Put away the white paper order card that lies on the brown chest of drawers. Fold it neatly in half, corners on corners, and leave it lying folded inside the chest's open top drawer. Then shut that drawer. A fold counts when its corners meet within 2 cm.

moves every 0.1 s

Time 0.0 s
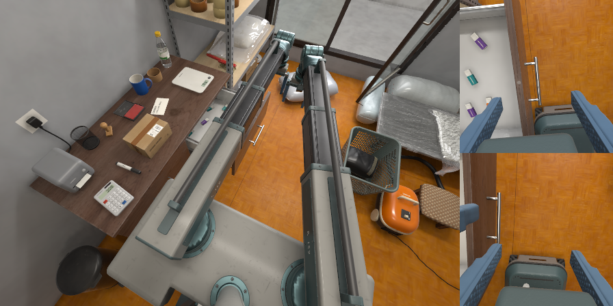C561 R574675417500600500590500456080e571612391 L554675438500600499590499455080e542612416

R500498499 L500498499
R502498497501500500500 L493498499500501501500
R506498493502500499500 L482498500499503502500
R511498488503500498500 L469498501498506503500
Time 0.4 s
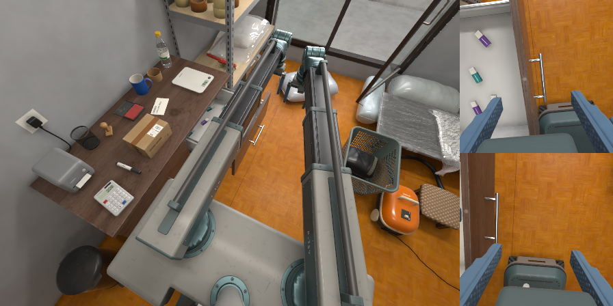C561 R576675415501600502590500457080e572612389 L549675438499600498588500453080e540612416

R515497484505500497500 L457497501497509505500
R517497482506500496500 L449497501497510506500
R518497480506500496500 L448496502497511506500
R518496481506500496500 L448496502497511507500
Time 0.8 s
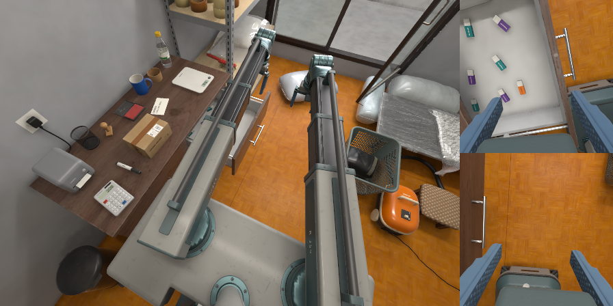C561 R584675408506599511590499456080e575612377 L527675440490599495579505439080e526612419

R518496481506500496500 L448496502497511507500
R518496482505500496500 L448495502496511507500
R518496482505500497500 L448495502496511507500
R518495481506500497500 L448494502497511507500
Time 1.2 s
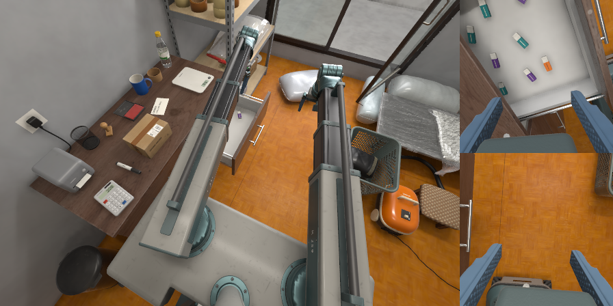C561 R592674400511598519590498456080e578612365 L505674441479597492567508427080e513612422

R518495481506500496500 L448494502497511507500
R518494481506500496500 L448493502496511507500
R518494482506500496500 L448493503496511507500
R518494481506500496500 L449492503497511507500
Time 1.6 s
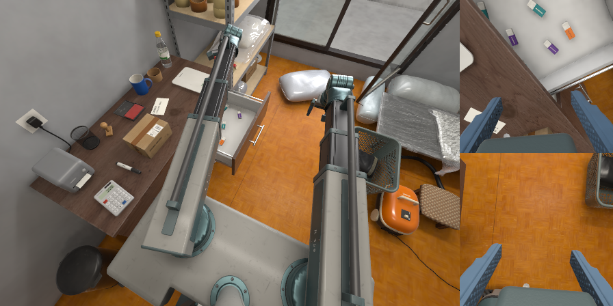C561 R599672393517595527590497456080e582612352 L482672443468594491553510416080e499612423

R518494481505500496500 L449492502497511507500
R518493481505500496500 L448492502497511507500
R517493482506500496500 L448491503497511507500
R517493482506501497500 L449491503497512507500
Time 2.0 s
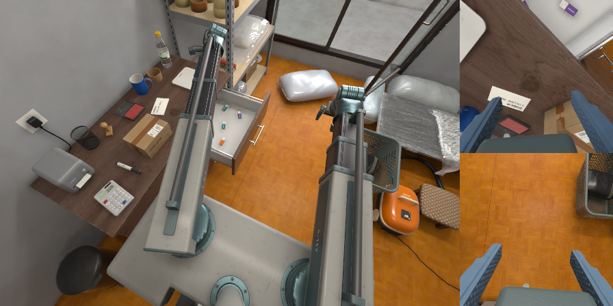C561 R607670385522591535590495456080e585612340 L460669445458590493537510408080e485612424

R517492482506500497500 L449491503496512507500
R518492481506500496500 L449490503496511507500
R517492481506500496500 L449490503497511507500
R518492482505500496500 L449490503497511507500
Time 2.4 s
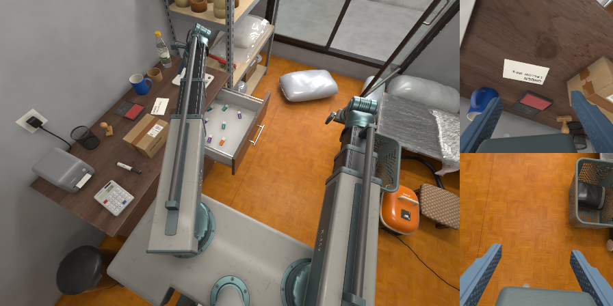C561 R615667377526587542589495455080e588612328 L437666447448586496520508402080e471612424

R518491482505500496500 L449490503497511507500
R517491482506500497500 L449490503497510507500
R517491481506500497500 L449490503497510507500
R517491482505501496500 L450490503497511507500
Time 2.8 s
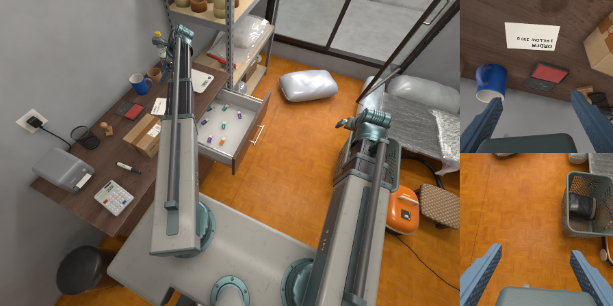C561 R623664370531582549589494455080e591612317 L415663449440580501503504400080e456612423

R517490482505501496500 L450490503497511506500
R515491484505500497500 L456491503498509506500
R512493487504500498500 L467492502498507505500
R508495492502500498500 L481494501499504503500
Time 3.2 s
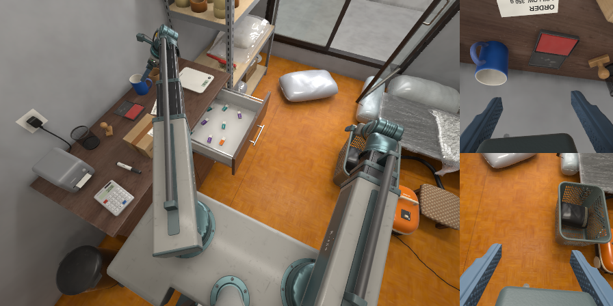C561 R629661364534577554589493454080e594612308 L398660450435576506491500400080e444612422

R503497496501500499500 L493497500
L498498499
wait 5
R500499498
hold
hold
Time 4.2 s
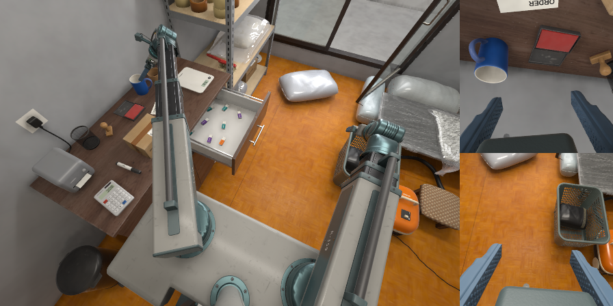C561 R629661364534577554589493454080e594612307 L397660451435576506490500400080e442612422

hold
L500499499
R500503499e500505499 L500503499e500505500
R500509499e500511499 L500509499e500511500
R500515499e500516499 L500514499e500516499
R500519499e500519500 L500519498e500519499
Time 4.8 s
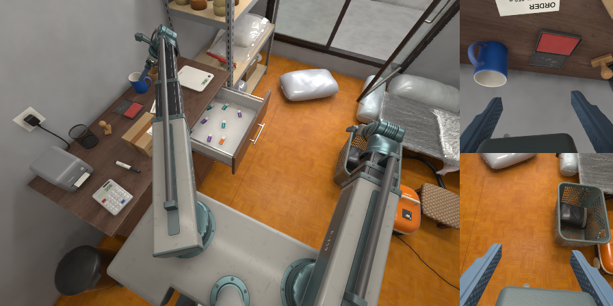C561 R629661364534577554589493454080e594613307 L397660451435576506490500400080e442613422

R500524498e501522501 L500523498e498522500
R500528498e502522503 L500527499e497522500
R500527499e502522503 L500527499e497522501
R500524499e500522501 L500524499e499522500
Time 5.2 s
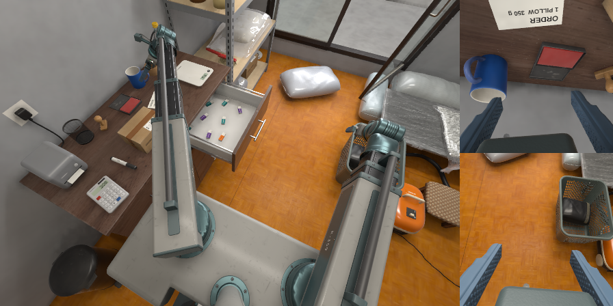C561 R629661364534578553589493454080e594612308 L397661451436577506490500400080e441612422

R500524499e500522500 L501524499e500522500
R500524499e500522500 L501524499e500522500
R500524499e500522500 L500523499e500522500
R500525498e501522500 L500524498e499522500
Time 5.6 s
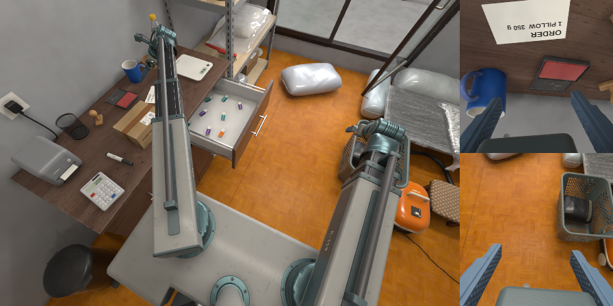C561 R629661364534578553589493454080e594614308 L397661451436577506490500400080e441614422

R500525498e501522500 L500524498e499522500
R500524499e500522500 L500523499e500522500
R500524499e500522500 L500524499e500522500
R500524499e500522500 L500524499e499522500
